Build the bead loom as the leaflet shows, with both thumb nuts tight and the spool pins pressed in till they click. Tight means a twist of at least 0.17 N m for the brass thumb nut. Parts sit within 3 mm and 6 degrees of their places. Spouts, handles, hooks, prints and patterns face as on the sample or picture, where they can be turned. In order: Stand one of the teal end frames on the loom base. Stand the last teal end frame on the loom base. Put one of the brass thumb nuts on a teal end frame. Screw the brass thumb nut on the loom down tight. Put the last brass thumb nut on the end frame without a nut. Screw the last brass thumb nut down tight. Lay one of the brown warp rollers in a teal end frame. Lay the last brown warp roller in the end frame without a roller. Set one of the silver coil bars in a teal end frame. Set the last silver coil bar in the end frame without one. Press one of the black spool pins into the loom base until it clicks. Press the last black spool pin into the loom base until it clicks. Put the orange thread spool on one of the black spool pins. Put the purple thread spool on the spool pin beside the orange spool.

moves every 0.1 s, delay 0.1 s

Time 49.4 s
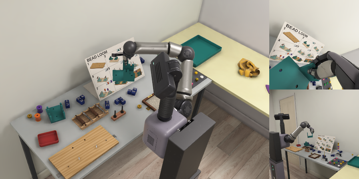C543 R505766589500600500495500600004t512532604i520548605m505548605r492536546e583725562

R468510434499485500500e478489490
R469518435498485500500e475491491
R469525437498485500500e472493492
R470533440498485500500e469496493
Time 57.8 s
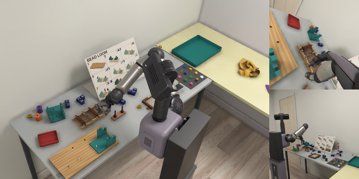C543 R477823543507600493414509551024t512520605i520558606m505558605r492534556e545732566

B512511574
B513512578
B513512580
B513513580
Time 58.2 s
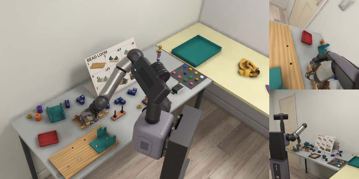C543 R456823523508600495405510531024t512520605i520558606m505558605r492534556e518732561

B512512580
B512512577
B512511573
B511510567
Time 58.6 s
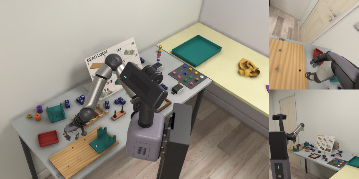C543 R438823493509600497401510505024t512520605i520558606m505558605r492534556e490732548

B510509561
B508508553
B507506544
B505505534
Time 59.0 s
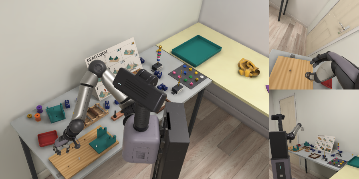C543 R430824472510600499401510487024t512520605i520558606m505558605r492534556e471732533

B504503523
B502502512
hold
hold
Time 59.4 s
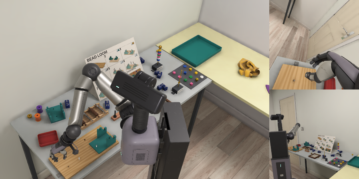C543 R428823464510600500402510482024t512520605i520558606m505558605r492534556e465732527

hold
hold
hold
R498495507500499500500i500501499m500501500
R495492517500498501500
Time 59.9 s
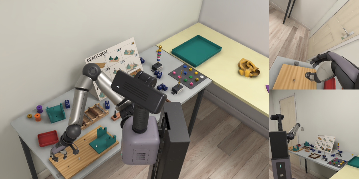C543 R429823464510600500402510482024t512520605i520558606m505558605r492534556e465732527

R489492533500497501500i500501500
R485495548500496502500
R481497558500495502500
R479499562500494502500
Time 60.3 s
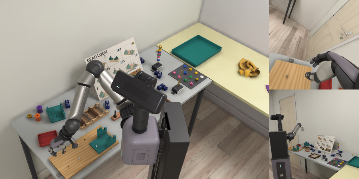C543 R425821473509600500403509479025t512520605i520559605m505558605r492534556e469732535

R479499563500494502500
R479499564501494502500e529514534
R479499564501494502500e527516530
R479499564501494502500e524519528
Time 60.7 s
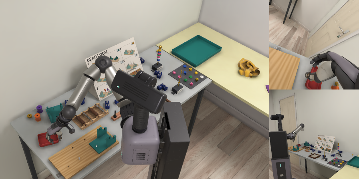C543 R417821493507600500404506472025t512520605i520559605m505558605r492534556e479736548

R479500564501494502500e522523527
R479500564500494502500e520529526
R478500564500494503500e517533524
R478499564500493503500e514536521
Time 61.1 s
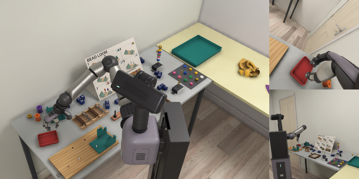C543 R409821514505600500406505467025t512520605i520559605m505558605r492534556e486743557

R479499564501493502500e509533516
R479500564501493502500e503530511
R479500564501494502500
R480501561500494502500
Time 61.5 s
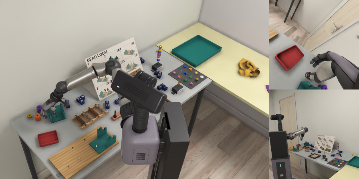C543 R401821535503600500408502460025t512520605i520559605m505558605r492534556e489754563

R484505550500495502500
R488509536500496502500
R493508521
hold
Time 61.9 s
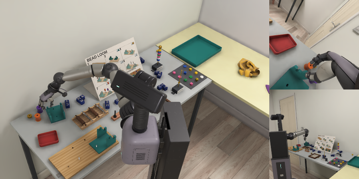C543 R395822551501600499411501455025t512520605i520559605m505558605r492534556e485760563

hold
hold
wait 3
R501499498
hold
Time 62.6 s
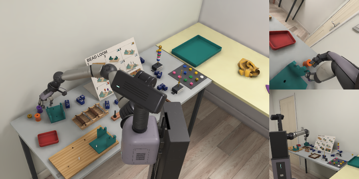C543 R394824555500600500411500454025t512520605i520559605m505558605r492534556e484760563

hold
hold
R501505499t500503499i500496500m500496500
R501512500t501507499i499497500m500498500r500500499
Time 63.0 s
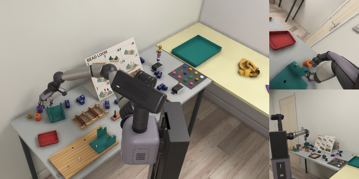C543 R394824555500600500411500454025t512521605i520559605m505558605r492534556e484760563

R501520500t500503500i500497500m500498500r500499500
R500524500t500505499i500497499m500498499
R500523499t500499500i500499500m500499500
R500519499
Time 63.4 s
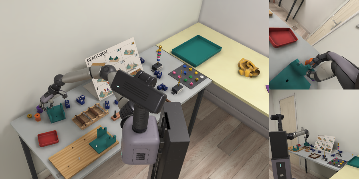C543 R394831555500600500411500454016t513526604i520554605m505555605r492533556e483762562

R501512499r500501500
hold
hold
hold
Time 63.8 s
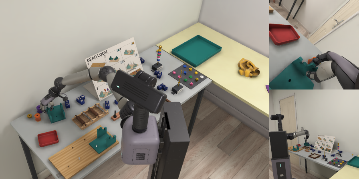C543 R394835555500600500411500454018t513524604i520555605m505555605r492534556e482764562

hold
Rt500504500i500495500m500495500
hold
Rt500504500i500494500m500495500
Rt500504500i500494500m500495500
Rt500504500i500494500m500495500
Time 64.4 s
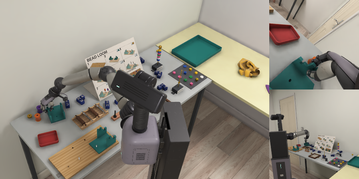C543 R394835555500600500411500454010t513528604i520550606m505551605r492534556e482764562

Rt500502500i500496500m500495500
Ri500497499m500499499
Rt501509497i499495498m500497498r500500499
Rt502517494i498492497m499495497r500500497
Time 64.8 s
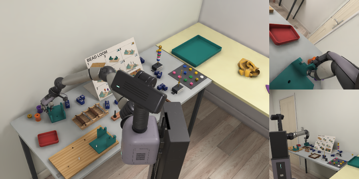C543 R394835555500600500411500454006t513528605i520547606m505547606r492534556e482764562

R500497499t502521492i498490496m499492496
R501489498501501500500t502519492
R502479496501502500500i497489496m500491496r500500498
R506468486500508500500r500500498
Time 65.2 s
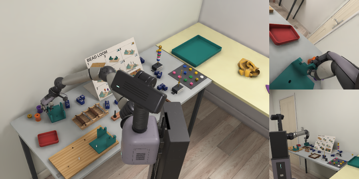C543 R394835555500600500411500454004t513530604i521546606m505547605r492534553e482763562

R511462474500515499500t502519493r500500498e521476504
R516464463500521499500e522470502
R519470456501523499500t503520492m499492496r500500498
R521480451500524499500
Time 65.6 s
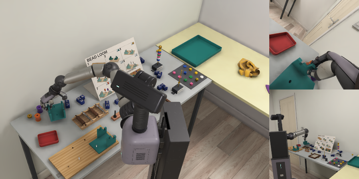C543 R397824549501600500406501466004t512529604i520545606m506546605r492534551e488757563

R523488449500525499500
R524495447499525499500r500501498e492446468
R525498446499525498500e489457469
R525499445498525498500e487472474
